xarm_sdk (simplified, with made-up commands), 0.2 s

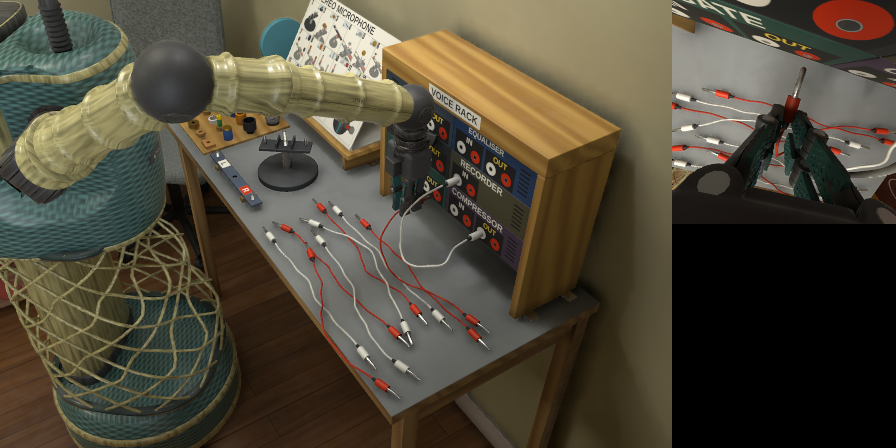R 794 -101 951, 0 1 -100, 63 -77 -1, 13. Camera 834 -1209 1827, -13 75 -65, 99 15 -3
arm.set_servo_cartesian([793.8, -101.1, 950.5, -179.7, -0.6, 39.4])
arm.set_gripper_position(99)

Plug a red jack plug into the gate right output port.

arm.set_servo_cartesian([799.5, -96.1, 949.4, -179.8, -0.8, 39.5])
arm.set_gripper_position(0)
